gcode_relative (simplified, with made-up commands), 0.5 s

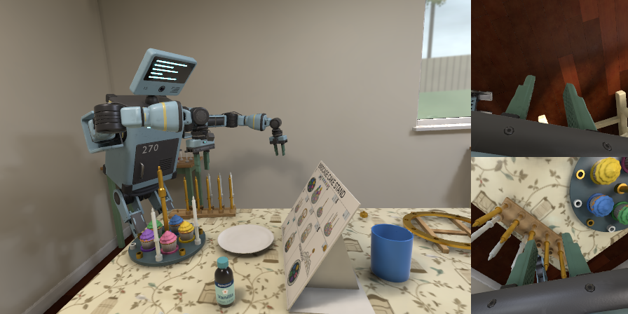R 523 -91 243, -1 0 -100, -5 -100 0, 34. L 448 708 152, 8 9 -99, 100 -1 8, 40. Base. Camera 1247 -778 470, -61 77 -19, 79 61 -6

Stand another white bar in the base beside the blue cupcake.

T1 G91 G1 X-60.7 Y87.0 Z-31.4
